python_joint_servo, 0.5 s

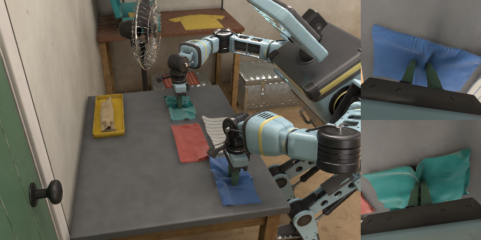R joints 129 49 -95 91 -88 87 -137, 577 -297 774, 0 0 -100, 0 -100 0, 4. L joints 145 48 -115 116 96 -75 64, 484 228 774, 1 1 -100, 1 -100 -1, 27. Torso joints 252. Base. Camera 789 1066 1554, -13 -84 -53, -99 17 -2
right.servo_j([2.247, 0.849, -1.652, 1.597, -1.545, 1.524, -2.399])
right.gripper.move(0.004)
left.servo_j([2.537, 0.839, -2.004, 2.017, 1.680, -1.317, 1.123])
left.gripper.move(0.027)
torso.move(0.252)
base.move(0.000, 0.000, 0.000)

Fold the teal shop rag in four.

right.servo_j([2.242, 0.847, -1.655, 1.592, -1.546, 1.521, -2.401])
left.servo_j([2.528, 0.838, -2.007, 2.014, 1.674, -1.312, 1.122])
left.gripper.move(0.019)
